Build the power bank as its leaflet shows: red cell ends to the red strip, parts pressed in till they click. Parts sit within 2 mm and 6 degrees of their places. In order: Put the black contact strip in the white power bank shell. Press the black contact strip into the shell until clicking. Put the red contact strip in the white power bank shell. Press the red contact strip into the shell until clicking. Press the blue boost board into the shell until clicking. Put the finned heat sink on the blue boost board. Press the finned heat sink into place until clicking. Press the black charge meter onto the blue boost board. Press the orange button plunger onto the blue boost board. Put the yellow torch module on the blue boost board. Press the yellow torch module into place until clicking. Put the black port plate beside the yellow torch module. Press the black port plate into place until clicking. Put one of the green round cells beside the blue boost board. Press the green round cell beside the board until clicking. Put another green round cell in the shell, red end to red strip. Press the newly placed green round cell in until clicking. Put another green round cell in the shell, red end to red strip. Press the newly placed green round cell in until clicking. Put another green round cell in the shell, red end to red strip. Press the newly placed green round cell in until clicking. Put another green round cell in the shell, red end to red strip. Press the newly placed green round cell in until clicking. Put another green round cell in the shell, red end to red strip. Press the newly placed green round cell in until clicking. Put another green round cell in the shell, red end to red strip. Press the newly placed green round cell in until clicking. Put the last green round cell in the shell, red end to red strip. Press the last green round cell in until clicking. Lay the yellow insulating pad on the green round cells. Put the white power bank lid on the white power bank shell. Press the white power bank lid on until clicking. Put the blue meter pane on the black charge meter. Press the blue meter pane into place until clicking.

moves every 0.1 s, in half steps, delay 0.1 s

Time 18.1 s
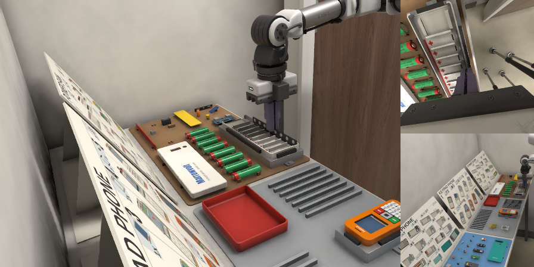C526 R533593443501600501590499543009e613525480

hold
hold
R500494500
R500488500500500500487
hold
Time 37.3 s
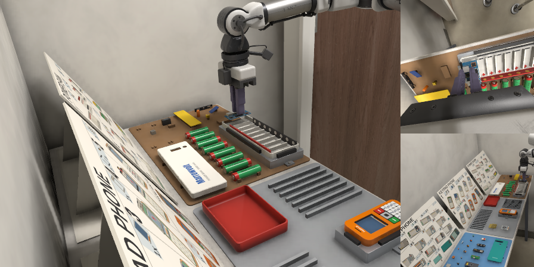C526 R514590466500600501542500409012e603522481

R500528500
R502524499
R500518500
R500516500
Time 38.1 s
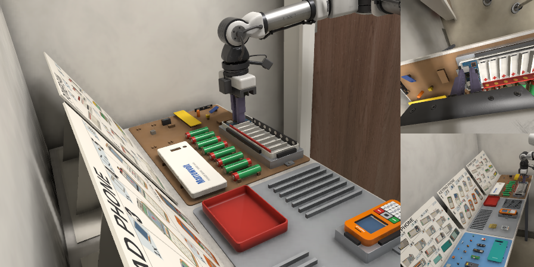C526 R514595466500600500543500410012e602525481

hold
hold
R500516500
R500504500500500500510
R500500500500500500507
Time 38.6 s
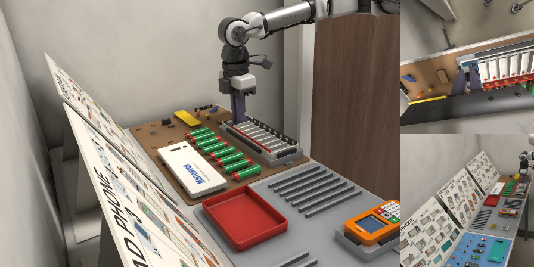C526 R514595466501600500543500410012e602525481

hold
hold
hold
hold
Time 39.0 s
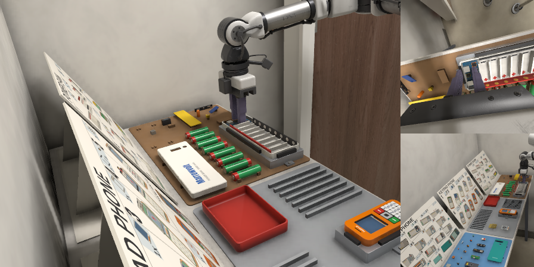C526 R514595466500600500543500410019e602524481

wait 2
R500492500
R497480499500500500505
R491462501
R480456502
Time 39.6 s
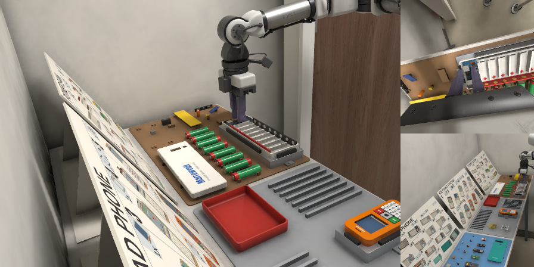C526 R514594466500600500543500409019e602524481

R450466506
R416484511e418506495
R385498515
R372502515
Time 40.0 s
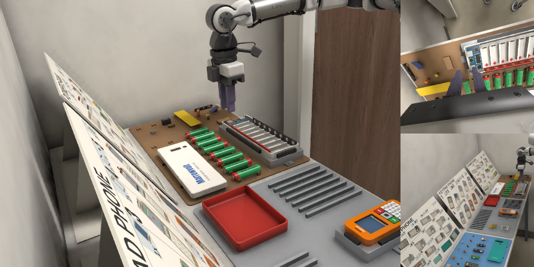C526 R505587467500600500543500410024e594521480

R365500515
R363500516
R363502516
R370504517
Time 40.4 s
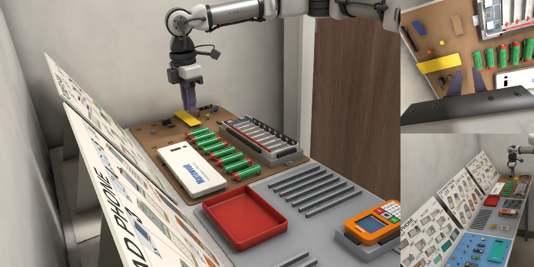C526 R479587470501600499543499410024e568524474

R393512512
R423520511
R457524507
R481520504
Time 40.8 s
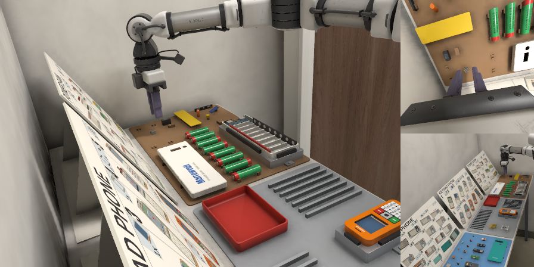C526 R457589472501600499543498409024e546527461

R495512503
R498506501
hold
hold
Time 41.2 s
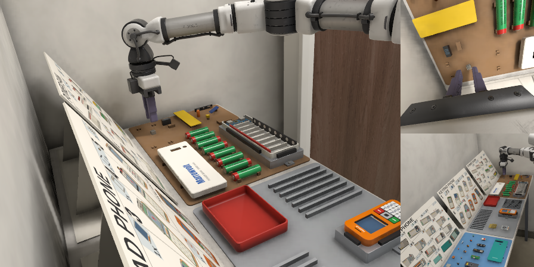C526 R455591473501600500542499409024e544528459

hold
R500506500500492500500
R501516497500484500500
R500532496501480502500
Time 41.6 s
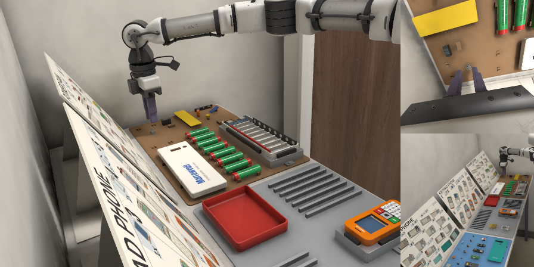C526 R455592473500600500546499411024e544529460

R500542496501480502500
R500538500
R500526500500494500500
hold
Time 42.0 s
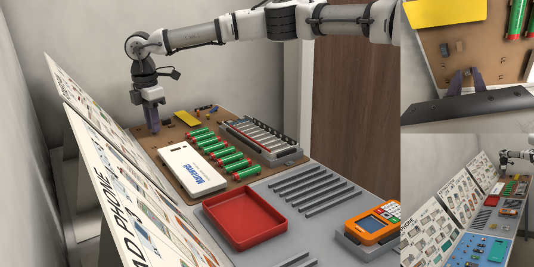C526 R455600472500600500555500416024e544532460

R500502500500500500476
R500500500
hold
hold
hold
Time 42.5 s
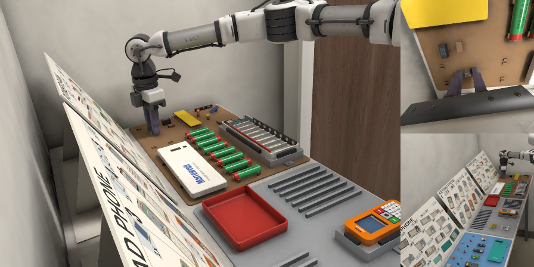C526 R455600472500600500555500417017e544533460

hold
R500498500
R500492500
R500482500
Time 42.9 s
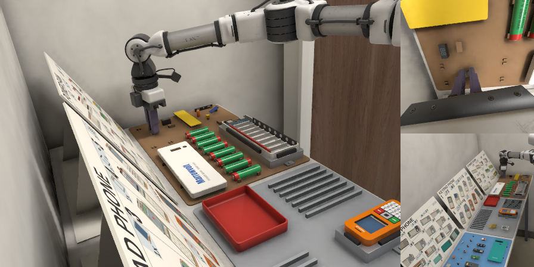C526 R455600472500600500555500417011e544533460

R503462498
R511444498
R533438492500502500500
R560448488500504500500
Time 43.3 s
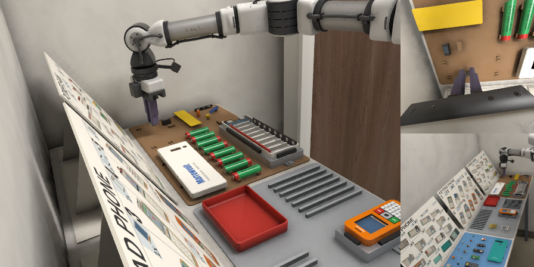C526 R456592472500600500555500416012e545529461

R592468478499508498500
R610484474499510498500
R620496471499510498500
R623500469499510498500
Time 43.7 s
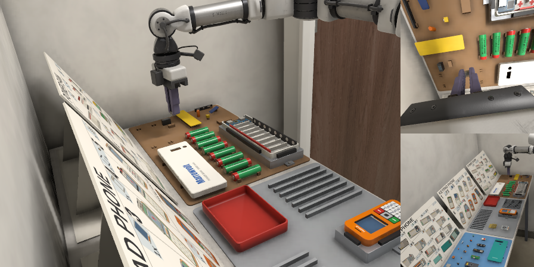C526 R474586468499600501550501414011e562523471

R625502468498510497500e612498536
R622500470497510499500e607500527
R609500472497508499500e599494518
R592502478499506498500e581492510
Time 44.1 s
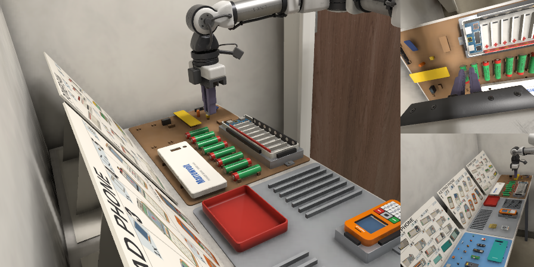C526 R499586462499600501545501411011e584521479

R563506484499504498500
R533508490499504498500
R511512496
R503510501
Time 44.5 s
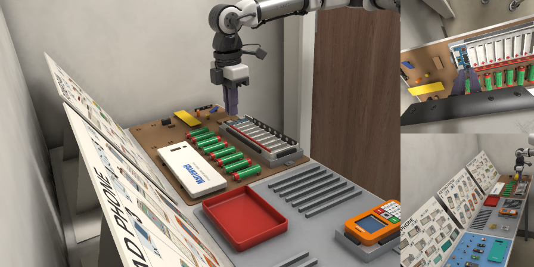C526 R510587459500600501542500409011e597521481

R501506502
hold
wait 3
R499504498500498500500
R499510498
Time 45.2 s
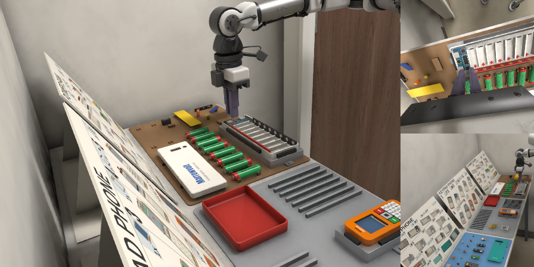C526 R510588459500600500542500409011e597521481

R499520498
R500526500
R500524500
R500516500498500501510
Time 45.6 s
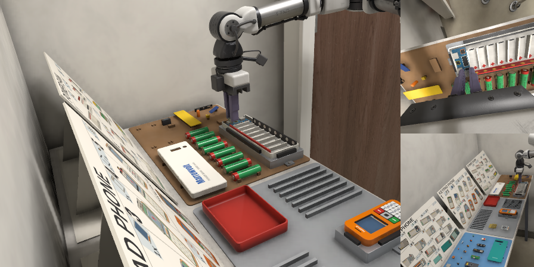C526 R510591459500600501543500410011e596523481

R500508500498500501507
R500502500500500500500
hold
R500498500
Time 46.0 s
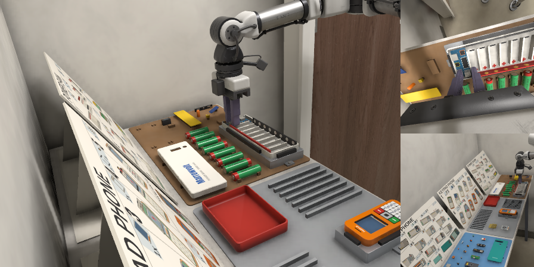C526 R510594459500600500543500410021e596524481

R497494499
R493488497500500500482
R493490497
hold
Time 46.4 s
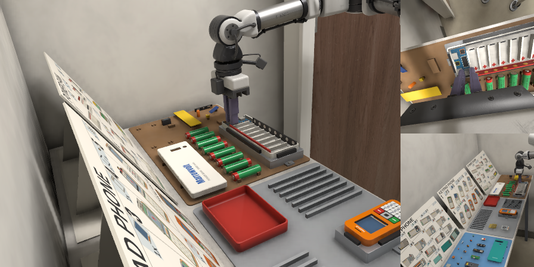C526 R509592458500600500543500410007e596523481

hold
R500500500
R500502500
R500508500
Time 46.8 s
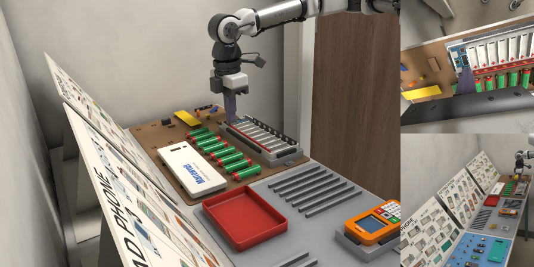C526 R509592458500600500543500410000e595523481

R500514500
R500516500
R500524500
R500530500
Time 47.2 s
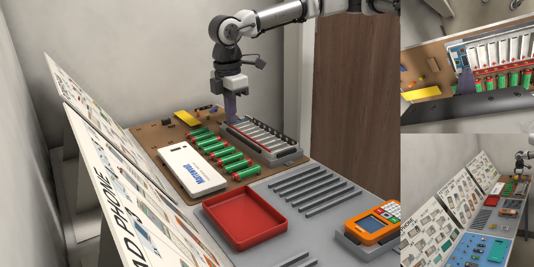C526 R509593458500600500543500410000e595524481

R502530499
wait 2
R502522499
R500510500499500498519
R498488501
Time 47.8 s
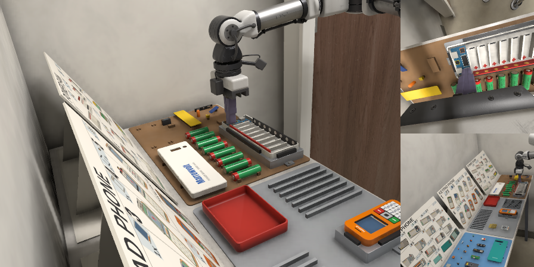C526 R509593458499600501543501410000e595524481

R491466505
R467462519
R443474536
R416492554
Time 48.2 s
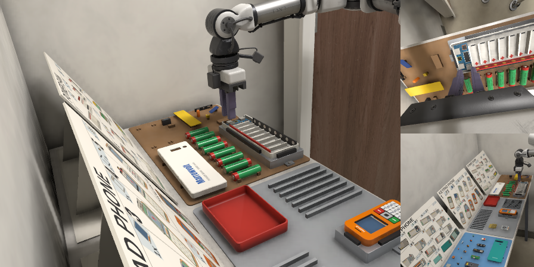C526 R506588460500600500543500410019e594521480

R397498566
R389500571
R388500574
R388502574
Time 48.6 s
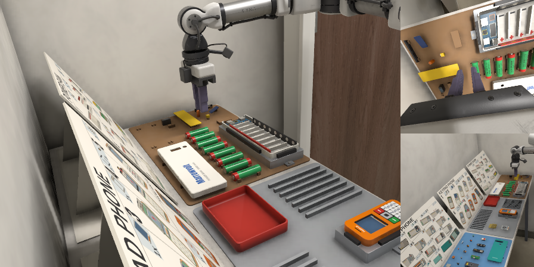C526 R487587472501600499543499410019e577522477

R392504569
R413510557
R437518542
R466522525
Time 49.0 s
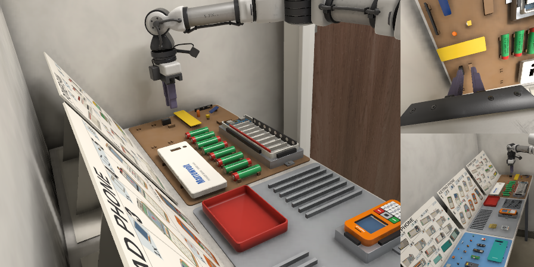C526 R467588485501600499543499410019e555526467

R485522509
hold
R499506503
R499500503501500502500
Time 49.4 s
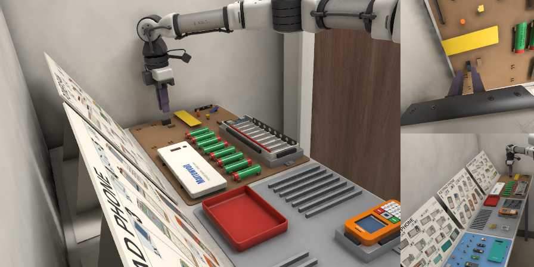C526 R462591488501600500543499410019e549528463

hold
hold
R501506497500500500505
R502514496500502500500
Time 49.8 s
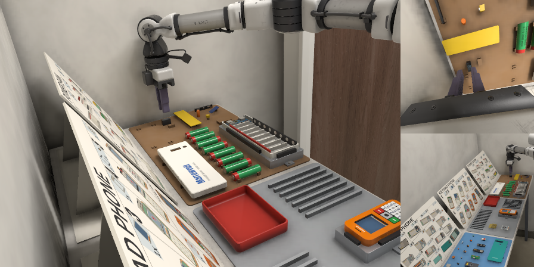C526 R462591488500600500543500410019e549528464

R501530495
R501540495
R500538496
R500524500
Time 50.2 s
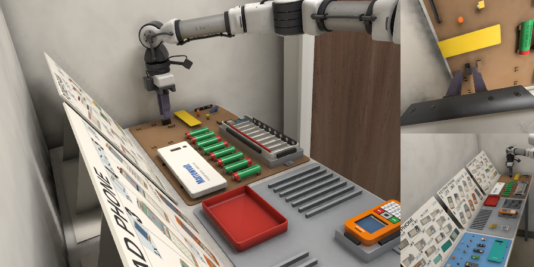C526 R463597487500600500542500409024e550531464

hold
R500504500500500500476
hold
R500500500
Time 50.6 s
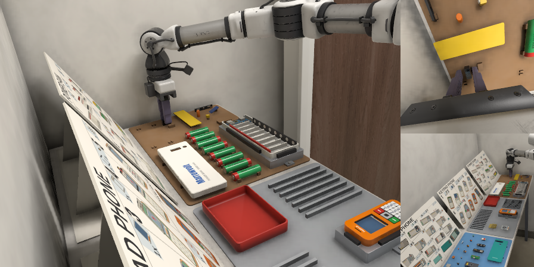C526 R463600487500600500542500409024e550532464

hold
hold
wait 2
R500494500
R500482500
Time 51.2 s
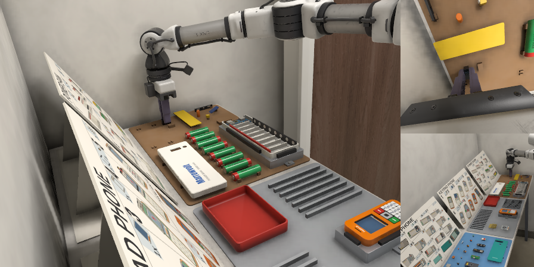C526 R463600487500600500542500409011e550532464

R503460498
R510442494
R532438483
R559448470
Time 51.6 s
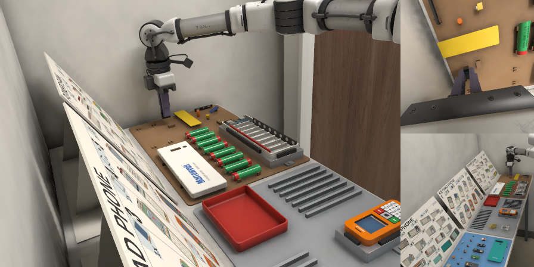C526 R463593487500600500542500409011e551529465

R587468458
R604486448
R614496442e616492543
R616500441
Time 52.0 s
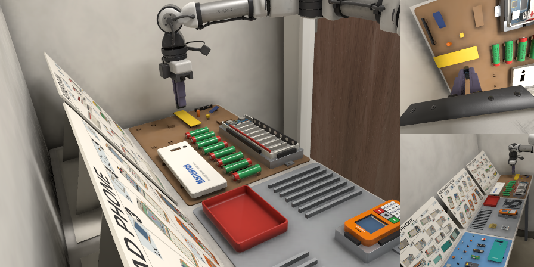C526 R478585479499600501542501409011e569522474

R616502441
R614502442
R604500448
R587500455
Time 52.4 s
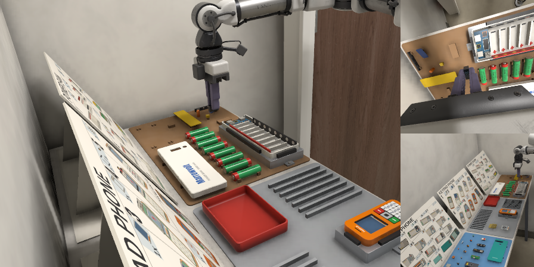C526 R501585468499600501542501409011e591521480

R559504467
R533510481499498498500
R512512493
R503510498
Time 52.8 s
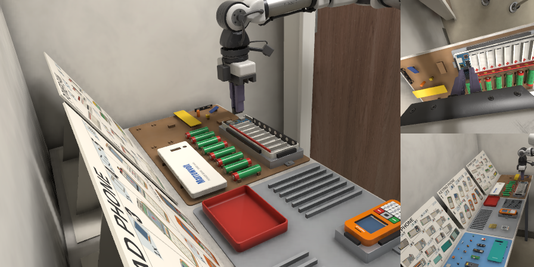C526 R514586461499600501542501409011e602520481

R500506500
hold
hold
hold
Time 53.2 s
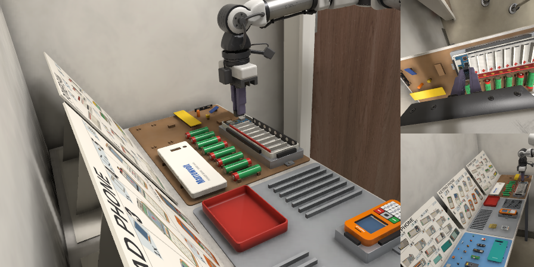C526 R515587461500600500543501410011e602520481

hold
R499504503
R499510503500502500500
R498520501
R500526500
R500524500
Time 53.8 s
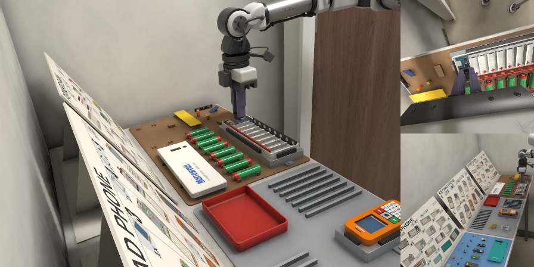C526 R514590461500600500542500409011e602521481

R500516500
R500512500
R500514500
R500518500
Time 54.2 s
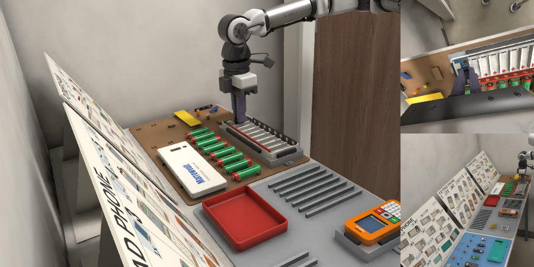C526 R514593461500600500542500409011e602523481

R500524500
hold
hold
hold
R498512501
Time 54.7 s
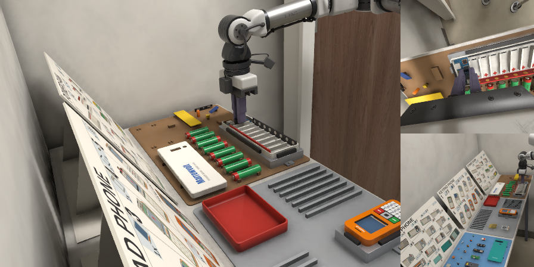C526 R515593461500600501542501409011e601523481

R498502501500500500510
R498500501500500500507
hold
hold
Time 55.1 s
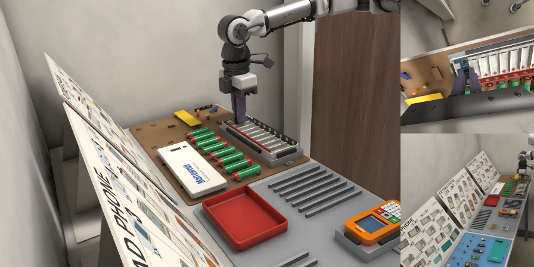C526 R514593461500600500542500409012e601523481

R500500500
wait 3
R500492500
R499482503500500500504
R493470511
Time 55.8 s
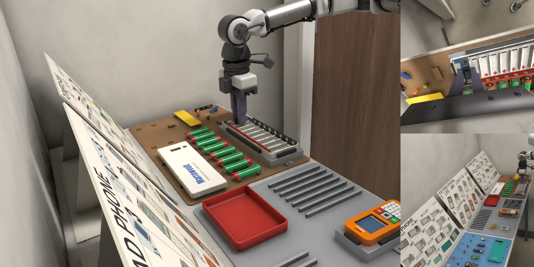C526 R514593461500600501542501409018e602523481

R484466524
R463474547
R444490570
R430500590
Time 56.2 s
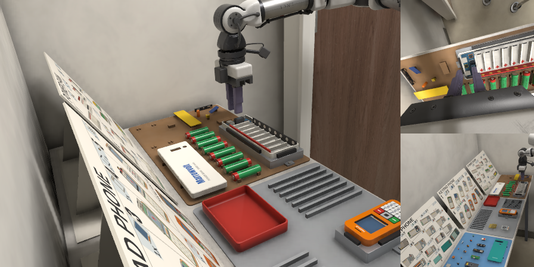C526 R511587466500600501542501409022e600520481

R424502599
R423500601
R426502595
R441512577
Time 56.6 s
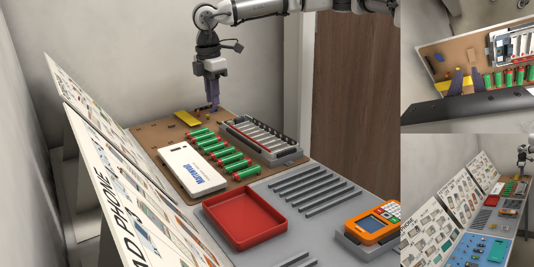C526 R497587485500600500542500409022e586522479

R459522552
R478524529
R491520512
R498512504
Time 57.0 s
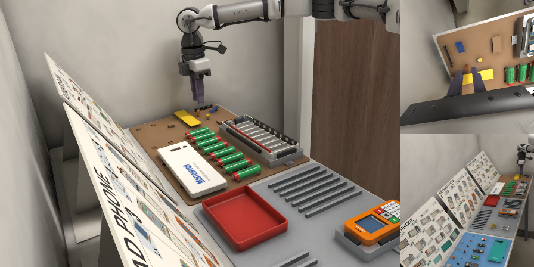C526 R488590496500600500542500409022e575525477

hold
hold
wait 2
R499504498
R499508498
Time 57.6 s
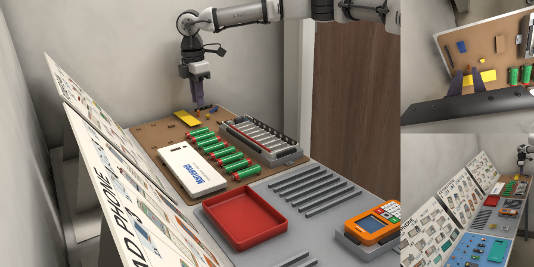C526 R487591497500600500542500409022e575526477

R500522496
R498534497500498500500
R499534498
R500522500
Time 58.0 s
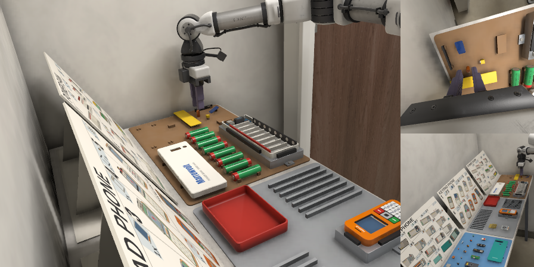C526 R487595496500600500542500409022e575528477

R500510500
R500504500500500500478
hold
hold
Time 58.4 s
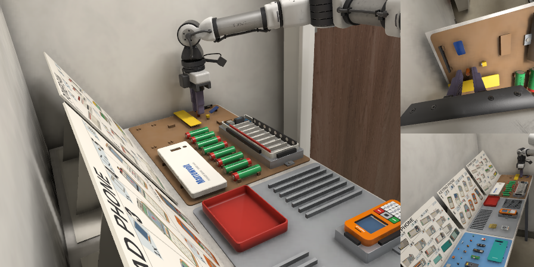C526 R487598496500600500543500410022e575530477

hold
hold
hold
R500498500
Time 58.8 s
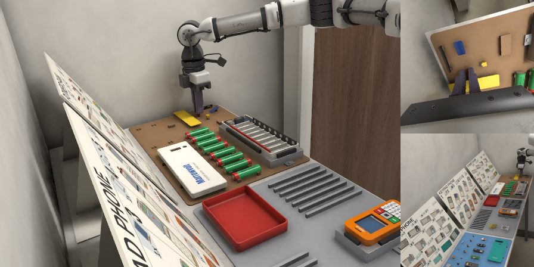C526 R487598496500600500543500410008e575530477

R500492500
R502482499
R503460498
R508442490
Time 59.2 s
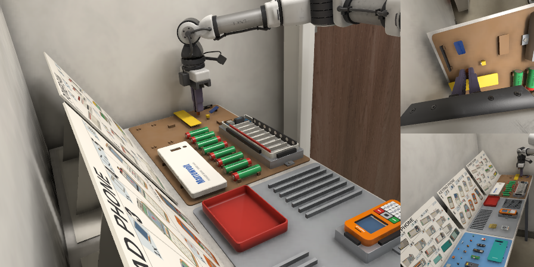C526 R487596496500600500543500410008e575529477

R526438473
R549448453e559476514
R571468435e579482516
R585486419
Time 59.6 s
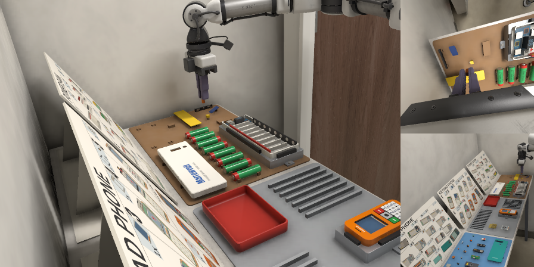C526 R494585490500600501543501410008e581523478

R591500411497500499500
R590500409
R584500418
R572500429
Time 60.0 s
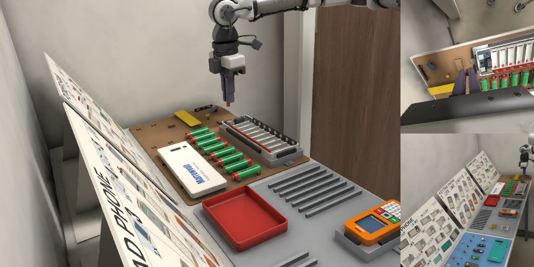C526 R511584472499600501543501410008e599520481

R550506452
R528510472
R510512489
R502510496
